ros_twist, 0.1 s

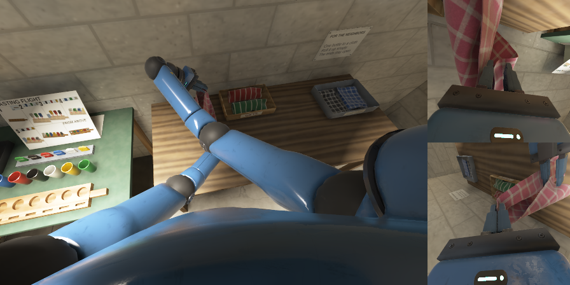R 658 -77 400, 16 -73 -67, -14 65 -74, 6. L 647 -56 183, 91 30 -27, -31 95 0, 25. Base. Camera 94 -13 932, 47 -9 -88, -19 -98 0

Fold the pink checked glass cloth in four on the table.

right_twist: {linear: {x: 0.000, y: 0.000, z: 0.000}, angular: {x: 0.00, y: 0.00, z: 0.00}}
right_gripper: {position: 0.004}
left_twist: {linear: {x: 0.000, y: 0.000, z: 0.000}, angular: {x: 0.00, y: 0.00, z: 0.00}}
left_gripper: {position: 0.025}
cmd_vel: {linear: {x: 0.000, y: 0.000}, angular: {z: 0.00}}
